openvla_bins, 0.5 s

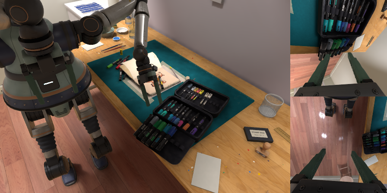R -239 -8 550, 0 73 68, 87 -34 37, 80. L 41 27 910, 27 96 5, 83 -21 -52, 56. Camera 1510, 0 -73 -68

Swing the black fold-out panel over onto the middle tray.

128 128 128 128 128 128 255 112 151 155 130 208 94 151
